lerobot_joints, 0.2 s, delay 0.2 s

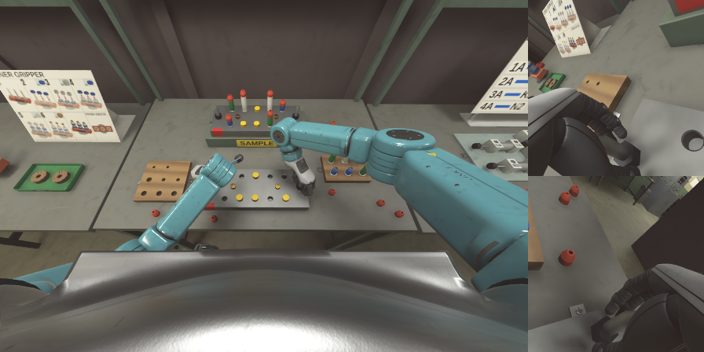R joints 65 9 -95 61 83 -105 -160, 393 -135 57, 0 0 -100, -82 -57 0, 34, tips 15 22 124, 24 71 125, 6 72 125. L joints 14 11 -36 103 -22 -109 90, 396 200 59, 0 0 -100, -46 -89 0, 34, tips 16 -22 124, 24 -71 125, 6 -71 125. Torso joints 446. Base. Head 0 60. Camera 96 0 636, 50 0 -87, 0 -100 0
{"right_j1.pos": 65.4, "right_j2.pos": 9.3, "right_j3.pos": -94.5, "right_j4.pos": 60.5, "right_j5.pos": 82.8, "right_j6.pos": -104.8, "right_j7.pos": -159.7, "right_grip.pos": 36, "right_thumb_x.pos": 15.0, "right_thumb_y.pos": 21.9, "right_thumb_z.pos": 124.2, "right_index_x.pos": 23.7, "right_index_y.pos": 70.9, "right_index_z.pos": 125.1, "right_middle_x.pos": 6.5, "right_middle_y.pos": 71.7, "right_middle_z.pos": 125.3, "left_j1.pos": 13.5, "left_j2.pos": 11.2, "left_j3.pos": -36.3, "left_j4.pos": 103.4, "left_j5.pos": -22.4, "left_j6.pos": -109.0, "left_j7.pos": 90.1, "left_grip.pos": 35, "left_thumb_x.pos": 15.6, "left_thumb_y.pos": -22.1, "left_thumb_z.pos": 124.2, "left_index_x.pos": 24.0, "left_index_y.pos": -71.2, "left_index_z.pos": 125.2, "left_middle_x.pos": 6.4, "left_middle_y.pos": -71.2, "left_middle_z.pos": 125.1, "t1.pos": 445.8, "forward.pos": 0.0, "left.pos": 0.0, "turn_left.pos": 0.0, "pan.pos": -0.1, "tilt.pos": 59.9}

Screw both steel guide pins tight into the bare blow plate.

{"right_j1.pos": 64.4, "right_j2.pos": 9.7, "right_j3.pos": -92.1, "right_j4.pos": 58.0, "right_j5.pos": 84.6, "right_j6.pos": -104.0, "right_j7.pos": -155.3, "right_grip.pos": 22, "right_thumb_x.pos": 15.1, "right_thumb_y.pos": 28.7, "right_thumb_z.pos": 124.2, "right_index_x.pos": 23.6, "right_index_y.pos": 64.7, "right_index_z.pos": 125.1, "right_middle_x.pos": 6.4, "right_middle_y.pos": 63.6, "right_middle_z.pos": 125.4, "left_j1.pos": 12.4, "left_j2.pos": 14.5, "left_j3.pos": -37.6, "left_j4.pos": 106.0, "left_j5.pos": -20.2, "left_j6.pos": -104.7, "left_j7.pos": 85.8, "left_grip.pos": 22, "left_thumb_x.pos": 14.7, "left_thumb_y.pos": -29.0, "left_thumb_z.pos": 124.3, "left_index_x.pos": 24.0, "left_index_y.pos": -63.5, "left_index_z.pos": 125.3, "left_middle_x.pos": 6.4, "left_middle_y.pos": -63.5, "left_middle_z.pos": 125.1, "t1.pos": 445.8, "forward.pos": 0.0, "left.pos": -0.1, "turn_left.pos": 0.0, "pan.pos": 0.0, "tilt.pos": 59.9}
